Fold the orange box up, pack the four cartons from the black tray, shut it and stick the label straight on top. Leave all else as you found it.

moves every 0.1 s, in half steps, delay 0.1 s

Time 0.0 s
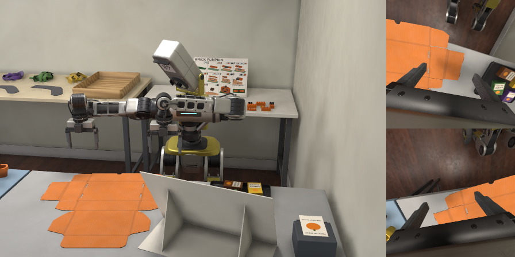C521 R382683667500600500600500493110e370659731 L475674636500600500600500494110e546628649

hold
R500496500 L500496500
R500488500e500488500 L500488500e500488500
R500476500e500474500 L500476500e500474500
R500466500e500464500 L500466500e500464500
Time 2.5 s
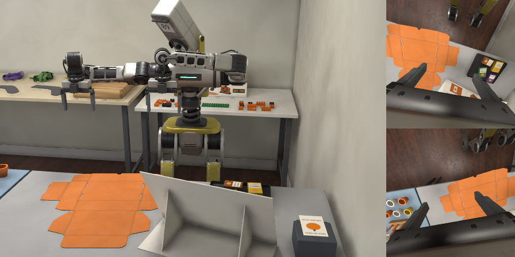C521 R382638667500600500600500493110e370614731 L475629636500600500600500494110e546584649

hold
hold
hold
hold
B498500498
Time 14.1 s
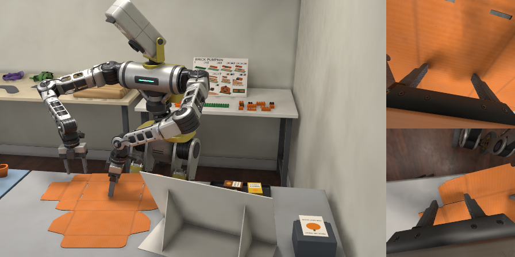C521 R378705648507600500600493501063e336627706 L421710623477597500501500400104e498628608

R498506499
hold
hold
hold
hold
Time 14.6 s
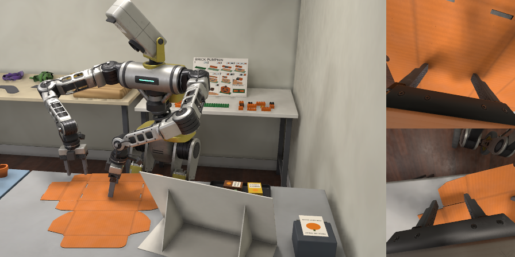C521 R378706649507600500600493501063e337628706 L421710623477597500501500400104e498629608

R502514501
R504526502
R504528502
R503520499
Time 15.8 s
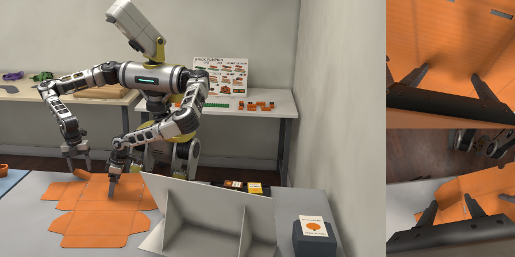C521 R382701649512599500599488500064e337628706 L421710623477597500500500400104e498629608

R479554498501500498500e503510499
R513516499500500496500
R531470498498500484500
R533442499499500471500
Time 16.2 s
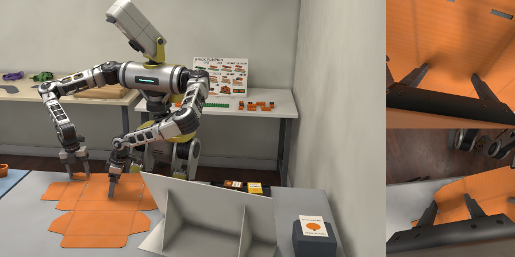C521 R380709649515599501599485500064e337629706 L421710623477597500500500400104e498629608

R544436499500500465500
R550444500502500466494
R550462500501498472500
R553482499500500480487
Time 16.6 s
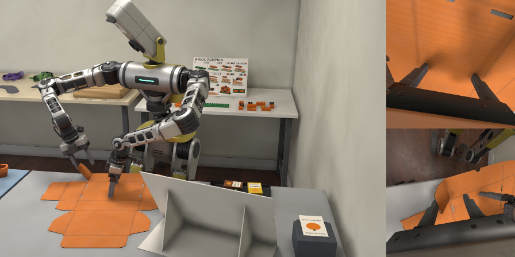C521 R389696649537593500593463500058e336627710 L421710623477597500500500400104e498629608

R555502499
R556518500502500496493
R552534500
R546546500
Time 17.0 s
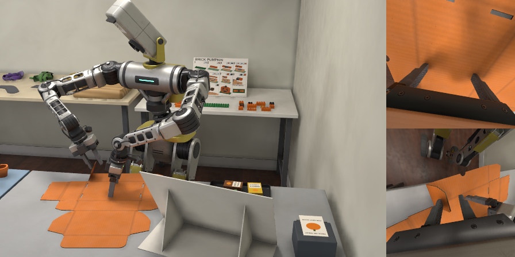C521 R401697649542591501591458500038e337629707 L421710623477597500500500400104e498629608

R531554498e514524478
R516548498499500502500e510514482
R501506498498500510500e503498488
R486464498500500520508
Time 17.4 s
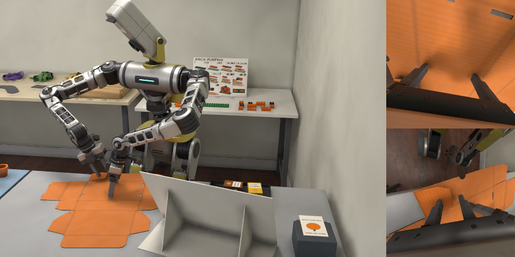C521 R407706649541591500591459500038e340634702 L421710623477597500500500400104e498629608

R455458498501500529500
R427472497500500537484
R422492495501500539500
R434506491500500535460
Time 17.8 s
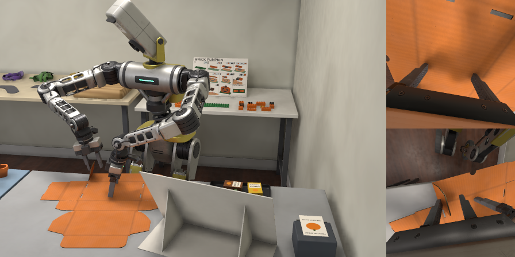C521 R396699649519598500598481500028e338629701 L421710623477597500500500400104e498629608

R462508492499500522500
hold
hold
hold
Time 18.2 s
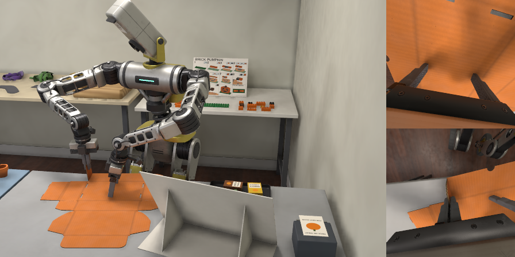C521 R390699649506600500600494500002e338627700 L421710623477597500500500400104e498629608

R497506497
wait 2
L501498503
L501478503
R499506497502506501500 L495476496500506500500
R503506497502512501500 L491488485500512500500
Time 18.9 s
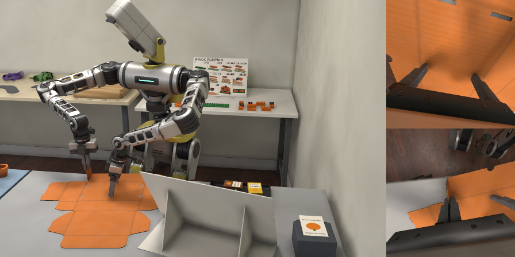C521 R389699648506600500600494501002e338627700 L421709624478597500500500400104e498628607

R504506495500518500500 L488498477500516500500
R507506494500522500500 L488498473500520500500
R509506495500524500500 L486500472500522500500
R511506494500524500500 L485500470500524500500
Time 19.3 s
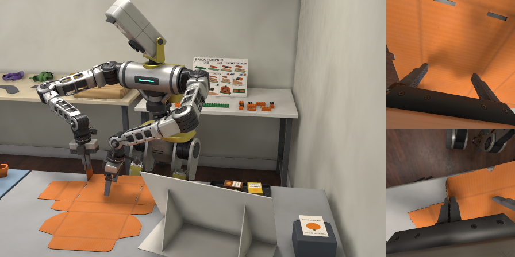C521 R390699647505600499599495489002e339628699 L419707619478597503489500401104e497627607

R512506492501522498500e506502487 L487502470500522500500e487496501
R513506490501522498500 L488502473500520500500
R510506491501520498500 L488510477500518500500
R509506493501514498500 L493520482500514500500
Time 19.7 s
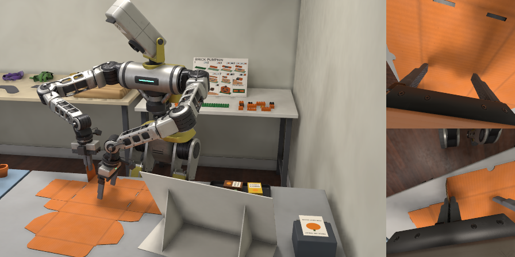C521 R392699646505600498596495472002e340629696 L416707613479597507472500404104e494626608

R506506496501508498500 L496524489500508500500
R504506500501504498524 L497520497
L498512499
L500512500500500500500
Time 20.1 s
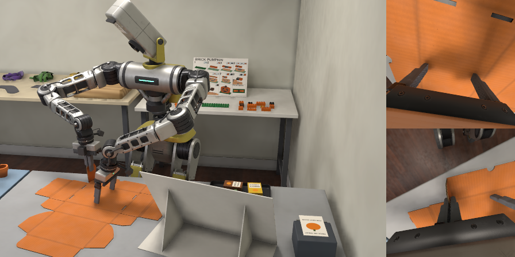C521 R393700645505600498594495465017e340629695 L415710611479597508466500406104e493629609

R499500497
R497498492
R484494461
R467490425499500497505
